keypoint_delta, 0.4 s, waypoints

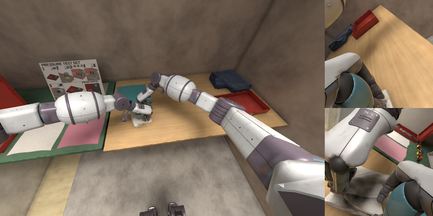R -132 654 546, 0 100 -9, -96 -3 -27, 15, tips 22 33 153, 23 83 155, 9 54 93. L -111 661 448, 1 100 10, -96 4 -27, 0, tips 22 -44 154, 25 -65 155, 9 -56 78. Base. Camera 699, 0 77 64, 100 0 0

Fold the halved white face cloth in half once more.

R503499501504500501496500499t500500500i500500500m500500500 L500500500t501482494i502517494m500500500 B500500500
